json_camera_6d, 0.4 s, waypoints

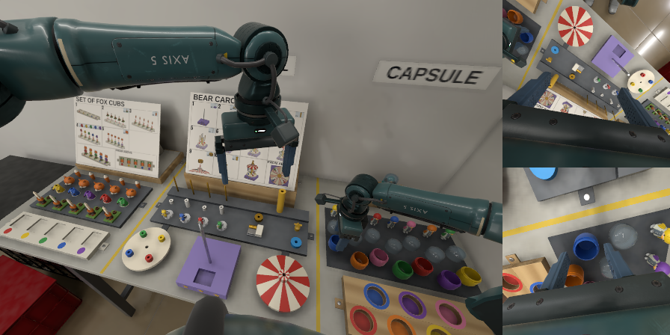R 271 214 639, 1 77 64, 24 -62 75, 57. L 9 10 404, 0 77 64, -98 11 -13, 110. Base. Head -10 40. Camera 628, 0 -77 -64
{"right": {"position": [0.271, 0.214, 0.639], "rotation": [-0.970, -0.151, 0.192, 0.244, -0.617, 0.748], "gripper": 0.057}, "left": {"position": [0.009, 0.010, 0.404], "rotation": [0.174, 0.633, -0.754, -0.985, 0.112, -0.133], "gripper": 0.110}, "base": [0.000, 0.000, 0.000], "head": [-0.174, 0.698]}

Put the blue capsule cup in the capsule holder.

{"right": {"position": [0.270, 0.232, 0.653], "rotation": [-0.970, -0.152, 0.191, 0.244, -0.618, 0.748], "gripper": 0.057}, "left": {"position": [0.009, 0.011, 0.404], "rotation": [0.174, 0.633, -0.754, -0.985, 0.112, -0.133], "gripper": 0.110}, "base": [0.000, 0.000, 0.000], "head": [-0.176, 0.698]}
